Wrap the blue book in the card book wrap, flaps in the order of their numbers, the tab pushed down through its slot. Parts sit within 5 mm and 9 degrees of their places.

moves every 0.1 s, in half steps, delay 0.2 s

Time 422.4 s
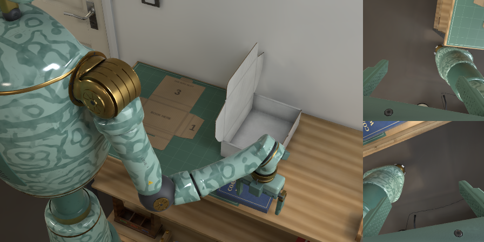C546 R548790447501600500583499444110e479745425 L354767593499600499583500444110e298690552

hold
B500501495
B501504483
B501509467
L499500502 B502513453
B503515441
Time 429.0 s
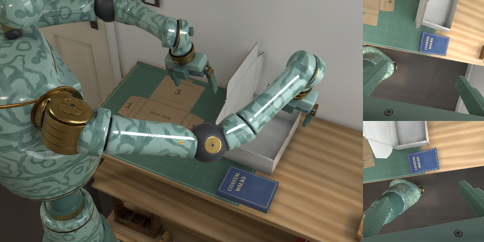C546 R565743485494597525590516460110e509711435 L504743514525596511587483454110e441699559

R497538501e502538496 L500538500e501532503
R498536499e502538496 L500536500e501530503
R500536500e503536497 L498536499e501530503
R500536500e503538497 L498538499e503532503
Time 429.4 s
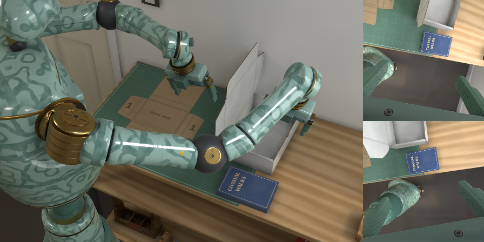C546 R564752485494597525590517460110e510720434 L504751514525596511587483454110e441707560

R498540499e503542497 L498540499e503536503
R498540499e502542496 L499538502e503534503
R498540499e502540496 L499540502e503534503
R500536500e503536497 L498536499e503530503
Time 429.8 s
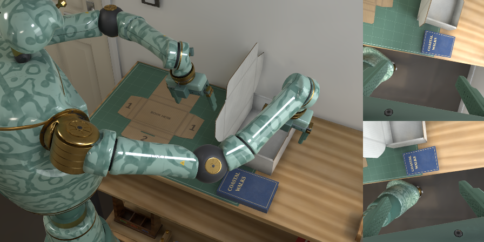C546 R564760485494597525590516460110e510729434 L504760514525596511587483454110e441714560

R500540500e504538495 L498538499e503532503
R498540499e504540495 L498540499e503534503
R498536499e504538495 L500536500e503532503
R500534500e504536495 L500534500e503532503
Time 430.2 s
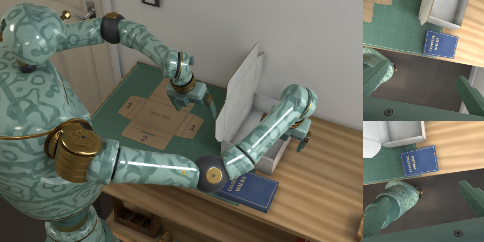C546 R565769485494597525590516460110e511737433 L504769514525596511587483454110e442721561

R500536500e504538495 L498538499e505534504
R497542501e504542495 L498542499e505536504
R497542501e504542495 L500540500e505534504
R500538500e504540495 L500538500e505532504
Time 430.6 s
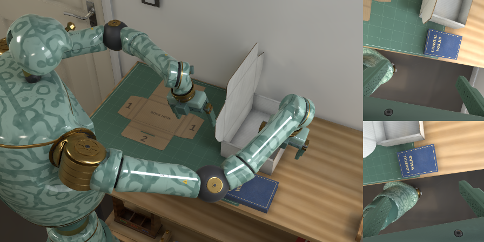C546 R565777485494597525590516460110e512746432 L504777514525596511587483454110e443728562

R501536498e506538496 L498538499e505532504
R498536499e507538494 L498536499e505530504
R497540501e505540493 L500540500499500502500e505532504
R498538499e507538494 L500538500e505532504
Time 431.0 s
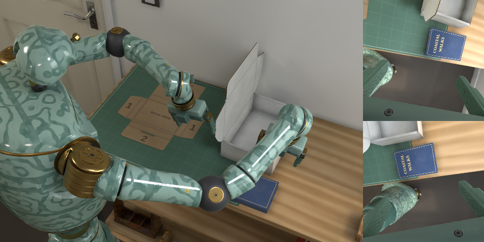C546 R565786485494597525590516460110e512755431 L504786514525596511587483454110e444736563

R500536500e507536494 L500534500e506530507
R500540500e507540494 L497538501e506532507
R498542499e507542494 L497542501e506534507
R498540499e507540494 L500540500e506532507
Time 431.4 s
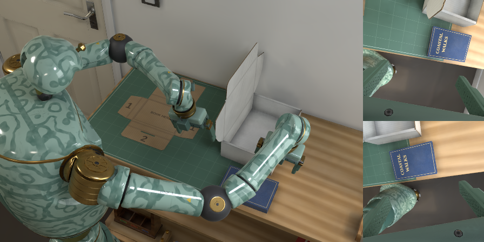C546 R565795485494597525590516460110e514763429 L504794514524596511587483454110e445742564

R498536499e508536492 L500536500e507530505
R498534499e508534492 L498534499e507528505
R498534499e508534492 L498536499e506528507
R500534500e508534492 L498536499e507526505
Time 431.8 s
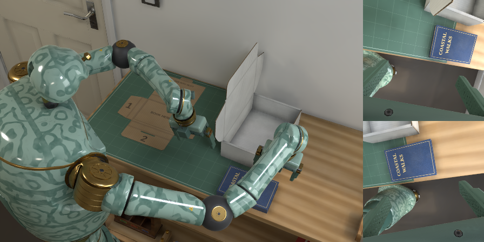C546 R565803485494597525590516460110e515772427 L504803514524596511587483454110e446749565

R500536500e508536492 L498536499e508526506
R498538499e508538492 L500538500e508526506
R498538499e509534491 L500536500e508526506
R498532499e509530491 L498532499e508522506
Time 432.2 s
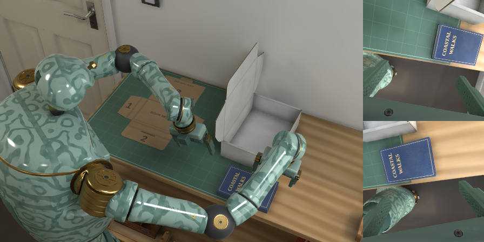C546 R565811485494597525590516460110e516780425 L504811514524596511587483454110e448755566

R498524499e510528491 L498526499e508518506
R498518499e508522492 L498518499e507510505
R498512499e505512493 L498512499501500498500e504500502
R498504499e502502496 L498506499e502494501
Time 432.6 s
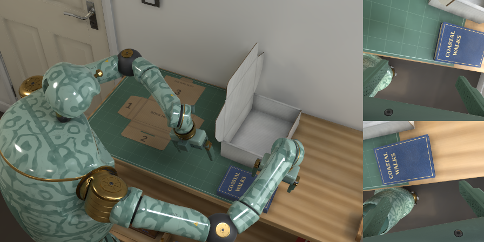C546 R565818485494597525590516460110e518787423 L504818514524596511587483454110e450760567

Re501498498 Le500494500
L498500499
hold
hold
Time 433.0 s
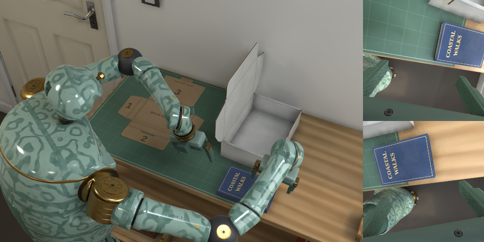C546 R564819485494597525590516460110e519788422 L504819514525596512587483454110e450759567

R497504501 L500504500
R499518502e504508495 L500516500e503496499
R500534500499500502500e509520491 L500534500e504500500
R500548500e509534489 L502548501499500502500e508512501
R502556501e507540488 L502554501e509520500
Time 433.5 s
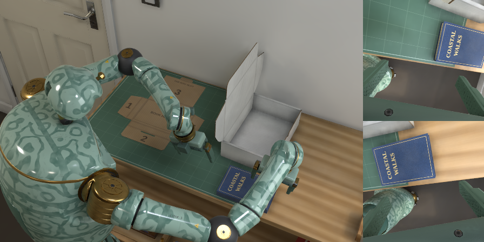C546 R564821485494597525590516460110e519788422 L504821514525596512587483454110e450759567

R500550500e509540491 L498550499e509522500
R498544499e509540491 L496544498e510522502
R498540499e509538491 L498540499e510522502
R500538500e509536491 L500538500e508520501
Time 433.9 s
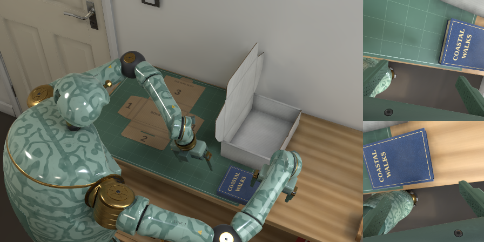C546 R565832485493597525590517460110e521797420 L504832514524596511587484454110e452763567

R498538499e509536491 L500538500e509518500
R498534499e509536491 L498534499e507514499
R498522499e509530491 L496524498e505508498
R496508498e506514492 L497508497501500498500e501494494
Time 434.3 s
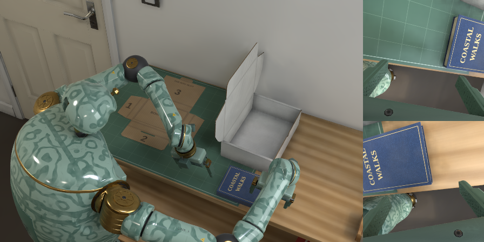C546 R565841485493597525590517460110e523805418 L504841514524596511587483454110e454767567

Le497490497
hold
hold
hold
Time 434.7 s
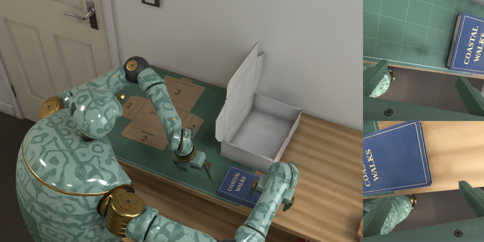C546 R565844485493597525590517460110e524808416 L504844514525596512587483454110e455767566

R521508516503500499460 L527510514500500500460
R538514532506500496460 L554516526503500499460
R550520544506500496460 L572520534503500499460
R555522544505500498460 L574520535503502499460
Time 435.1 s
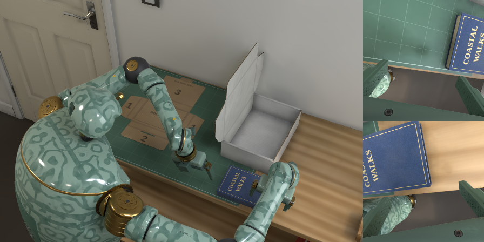C546 R566844486494596526590517460106e525808418 L506845515525596512587483454109e455769566

R545516537505500498460 L561516529503502499460
R530510526503500497464 L541510520501500498460
R514504513 L520504509501500498460
L505500502501500498468
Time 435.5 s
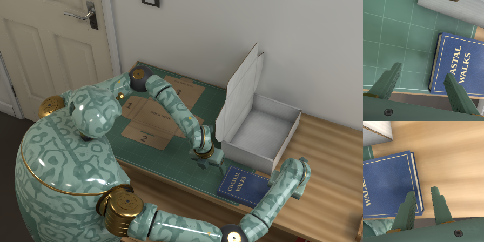C546 R576849494494595529590518461026e527811430 L520849521525596513587484453070e458777565

R501498498501500498500
hold
hold
hold
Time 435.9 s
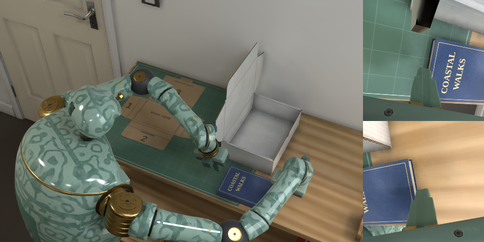C546 R579849496495595531591517461000e528811433 L524850523525596514587484453000e459779564

R497518501 L497516497
R496536505 L494534493
R493546506 L495546491501500498500
R490546507 L498544490
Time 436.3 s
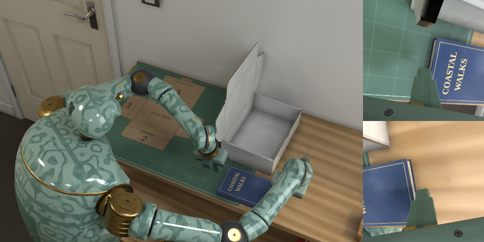C546 R579852496496595531591517461000e528812433 L523852523525596514587484453000e459779564

R485530509 L505530489
R483512510 L513512490
R482504505 L513502490
R487500505 L510498493
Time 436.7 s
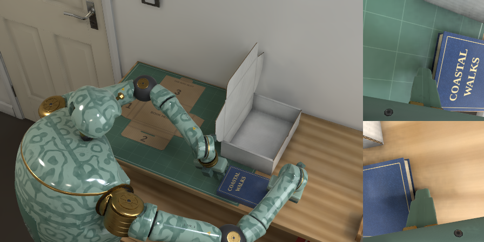C546 R577860498496595531591517461000e527816433 L524860521526595514587483453000e461784562

R489498504 L509498495
R489498506502500501500 L509498495
R488498508 L509498495
hold
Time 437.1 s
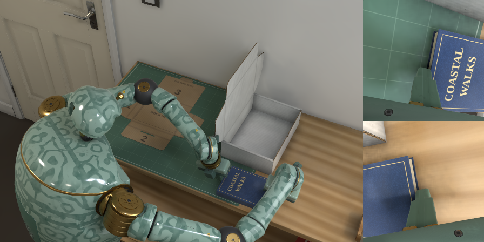C546 R575860499497595530591516461000e526817431 L526860520525596514587484453000e461786559

hold
hold
R485496509 L503496497
R467480516503502503500 L487480510497504497500
R444462523503506503500 L467462525497508497500
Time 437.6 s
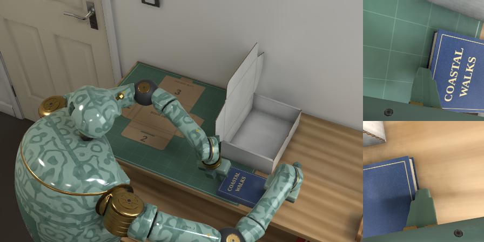C546 R575860499498595530590515460000e526817431 L526860519525596515587485453000e462786559

R423456531503508503500 L451456537498512495500
R411464537503510503500 L439466543497512497500
R407478542505510504500 L435478548497512497500
R405486546504508506500 L432486549499510497500
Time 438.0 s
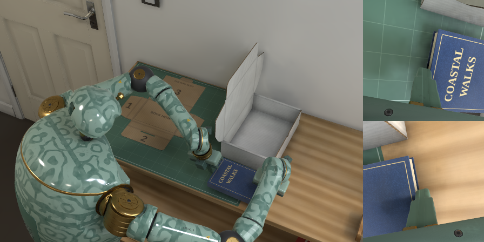C546 R564854502500595530588514454000e526815427 L517854526526596513584484448000e458780569

R402492544504506506500 L431490548498510499500
R402492544502506505500 L431492548498510499500
R403492547503508503500 L431494548497512497500
R403492547505508504500 L430494550497512497500
